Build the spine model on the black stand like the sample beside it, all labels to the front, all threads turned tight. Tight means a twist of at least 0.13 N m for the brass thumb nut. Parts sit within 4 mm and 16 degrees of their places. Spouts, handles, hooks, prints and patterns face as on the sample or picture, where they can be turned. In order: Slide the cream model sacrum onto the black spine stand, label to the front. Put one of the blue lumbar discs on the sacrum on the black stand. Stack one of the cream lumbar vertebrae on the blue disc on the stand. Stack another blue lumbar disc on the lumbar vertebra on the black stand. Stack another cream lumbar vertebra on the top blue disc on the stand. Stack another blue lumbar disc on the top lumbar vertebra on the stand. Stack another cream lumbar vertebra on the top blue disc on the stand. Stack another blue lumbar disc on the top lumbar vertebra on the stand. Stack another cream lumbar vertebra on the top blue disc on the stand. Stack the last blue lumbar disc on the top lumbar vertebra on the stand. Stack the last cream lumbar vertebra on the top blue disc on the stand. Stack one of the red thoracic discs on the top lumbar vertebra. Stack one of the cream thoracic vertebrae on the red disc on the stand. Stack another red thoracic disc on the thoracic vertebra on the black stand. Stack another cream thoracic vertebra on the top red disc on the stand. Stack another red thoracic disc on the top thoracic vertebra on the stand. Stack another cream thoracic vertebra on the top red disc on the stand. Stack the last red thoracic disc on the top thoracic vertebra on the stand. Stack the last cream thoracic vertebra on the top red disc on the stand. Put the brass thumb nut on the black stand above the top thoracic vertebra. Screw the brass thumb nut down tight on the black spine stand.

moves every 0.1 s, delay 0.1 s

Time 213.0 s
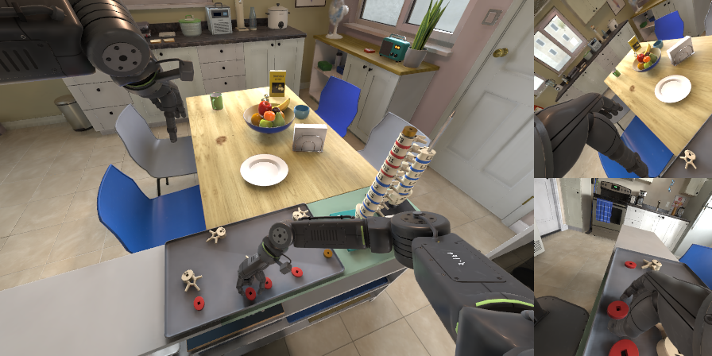C544 R490661301502590456400500494020t513516604i513562605m505536562r491534555l482533550e576592303 L453556349500600500514500401081t513510603i518411604m503410605r489410602l476412586e403510271 E492544

Rt500505500i500495500
Ri500495500
Rt499505500i500494500
Rt499503499i500496499
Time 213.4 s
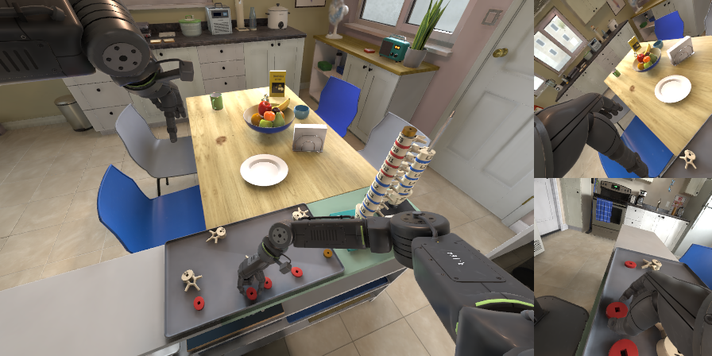C544 R489661301503590456400500494016t514518605i513558606m505536562r491534555l482533550e575592303 L453556349500600500514500401081t513510603i518411604m503410605r489410602l476412586e403510271 E492544

Rt499507498i500493498m501500498r500500498l500500498
Rm501500497
R501500499t500508499i501493499r500500497
R501492499500502500500m500500497l500500498
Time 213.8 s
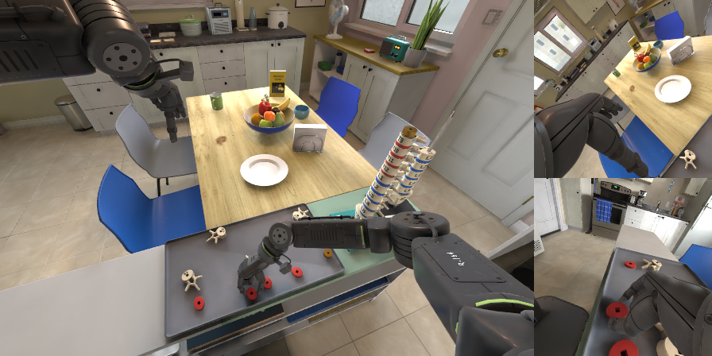C544 R489661301502590456400500494015t513519604i512557605m506536560r492534554l482533548e576592303 L453556349500600500514500401081t513510603i518411604m503410605r489410602l476412586e403510272 E492544

R502483500500506499500
R504468503500516499500m500500498r500501498l501500498
R507455508500525499500t499506499i500494498m500501499l500501499
R513440514500533500500e543459500
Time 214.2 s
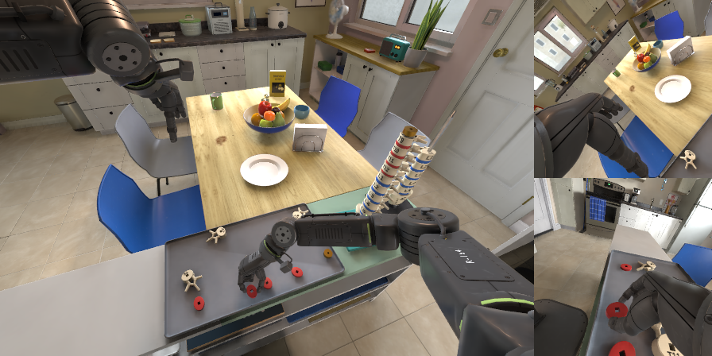C544 R490655302499590456400501504015t513519605i513557606m506536557r492534551l482533546e578590303 L454556349500600500514500401081t513510603i518411604m503410605r489410602l476412586e403510271 E492544

R518430520500536501500t500506499
R522424524500536501500
R525422527500535501500
R529423528500533501500t501507499i501493499
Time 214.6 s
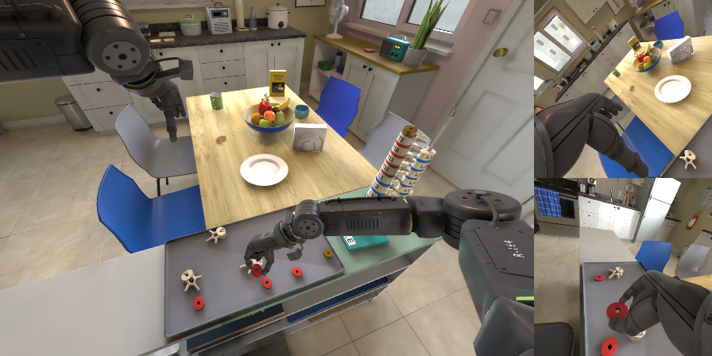C544 R495634309483590460408501540015t513519605i512557605m506537557r492534551l482534546e592576302 L453556349500600500514500401081t513510603i518411604m503410605r489410602l476412586e403510271 E492544

R532424530500531500500t501508499i501492499
R536426531500529500500m500500499r500501499l501500499
R539428531500528500500e531465475
R542430532500527500500e528466474
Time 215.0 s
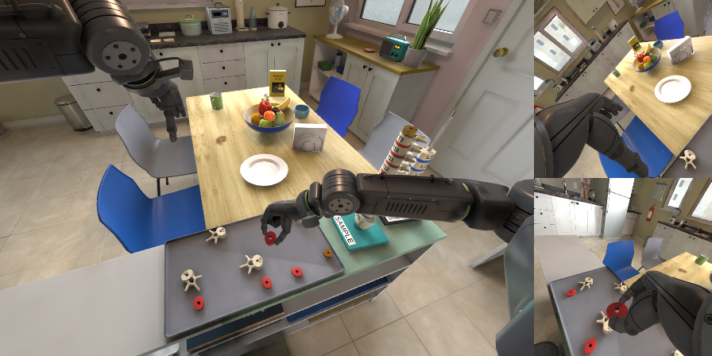C544 R505610319470590468427500568015t513519605i512557606m506537556r492535550l482534546e605564296 L453556349500600500514500401081t513510603i518411604m503410605r489410602l476412586e403510271 E492544

R544432532499526500500
R546434532499526500500
R549436532500525500500
R553439532500525500500
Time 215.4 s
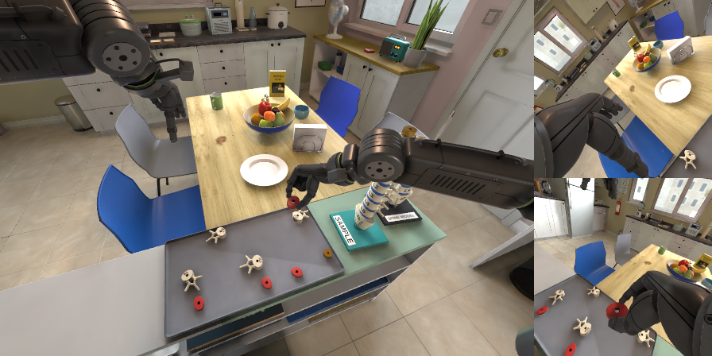C544 R518589330462590478450500586015t513519605i512557606m506537556r492535550l482534545e614555287 L453556349500600500514500401081t513510603i518411604m503410605r489410602l476412586e403510271 E492544

R556441531500524500500
R558444531500523500500
R561447531500523499500
R564451531500522499500
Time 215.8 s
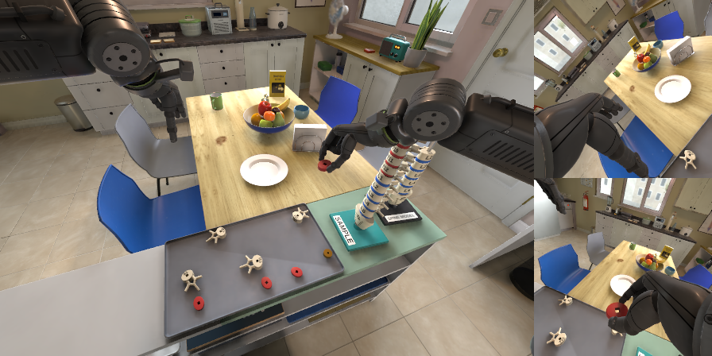C544 R535571340458590488474500597015t513519605i512557606m506537556r492535550l482534545e619550279 L453556349500600500514500401081t513510603i518411604m503410605r489410602l476412586e403510271 E492544

R567455531500522499500
R569459531500521500500
R572463531500521499500e503492492
R574469531500520499500
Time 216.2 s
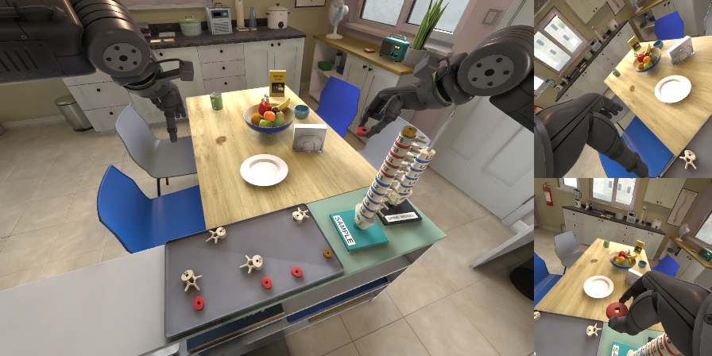C544 R556557351456590499497500600015t513519605i512557606m506537556r492535550l482534545e621547275 L453556349500600500514500401081t513510603i518411604m503410605r489410602l476412586e403510271 E492544

R576474530500519499500
R578480530500518499500
R579486529500518499500
R580494529500516499500
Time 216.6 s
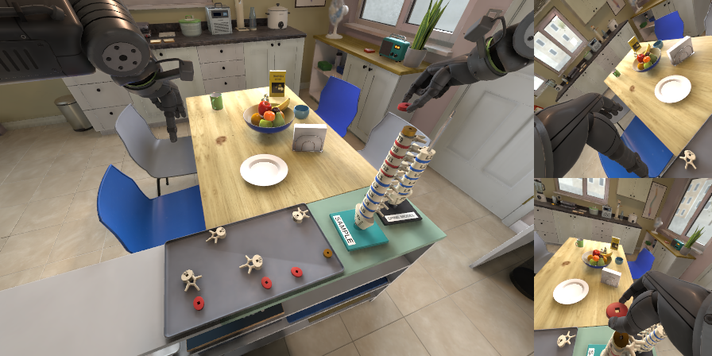C544 R580548361457590507518501598015t513519605i512557606m506537556r492535550l482534545e622545273 L453556349500600500514500401081t513510603i518411604m503410605r489410602l476412586e403510271 E492544

R580502529500515499500
R577510529500513499500
R572517527500511498500
R561522524500508498500e492497513
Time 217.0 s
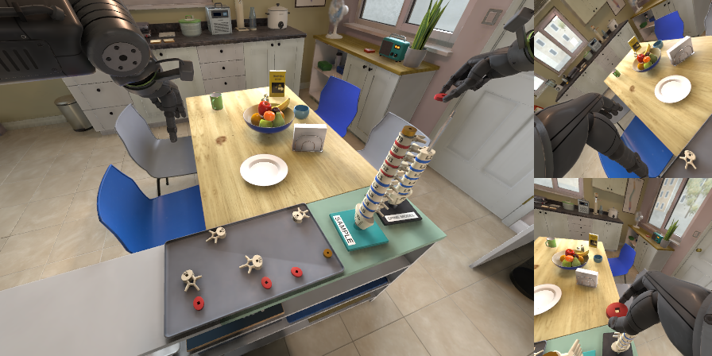C544 R605548371458590514533501594015t513519605i512557606m506537556r492535550l482534545e620545275 L453556349500600500514500401081t513510603i518411604m503410605r489410602l476412586e403510271 E492544

R549524520e492498514
R536521516501503498500
R525518512t499508498
R515513507
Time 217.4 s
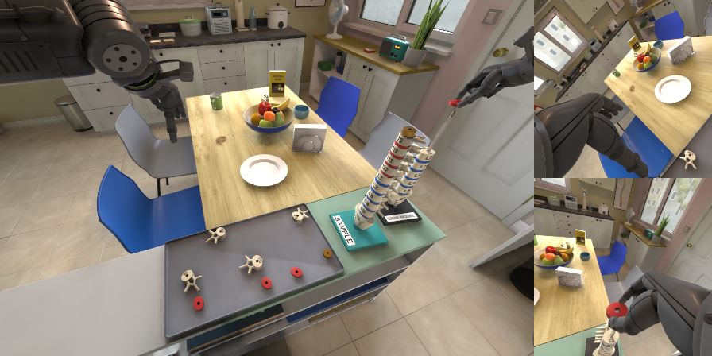C544 R621556377460590516538501592015t513519605i512557606m506537556r492535550l482534545e618545279 L453556349500600500514500401081t513510603i518411604m503410605r489410602l476412586e402510271 E492544

hold
Rt500506499i501493498
Rt501506499
Ri501494498m500500501l500500501
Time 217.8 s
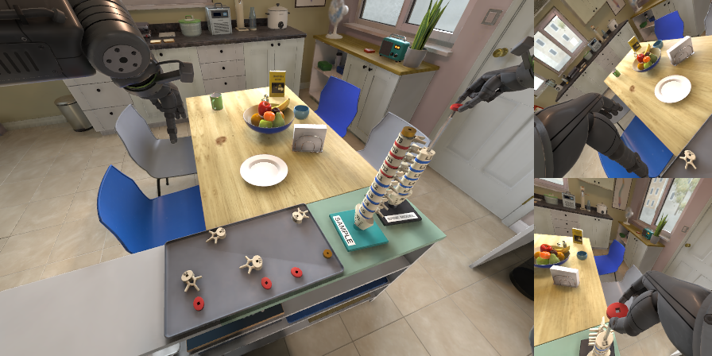C544 R624558379460590516539500592015t512519605i512557606m506537556r492535550l482534545e617545281 L453557349500600500514500401081t513510603i518411604m503410605r489410602l476412586e402510271 E492544

Rr500500501
Ri501494499
hold
R498499499
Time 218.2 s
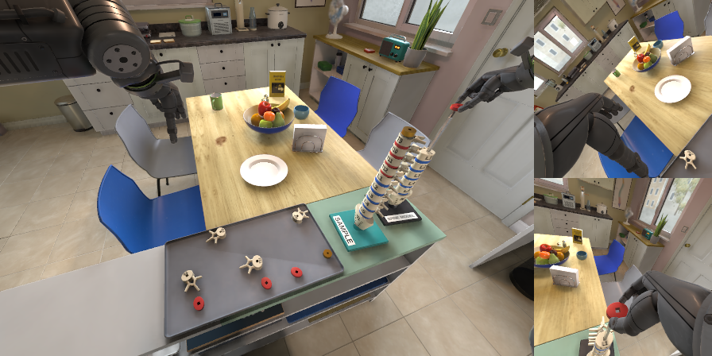C544 R624559379461590516539500592015t512519605i512557605m506537557r492535551l482534546e617545281 L453557349500600500514500401081t513510603i518411604m503410605r489410602l476412586e402510271 E492544

R497498498
hold
hold
hold
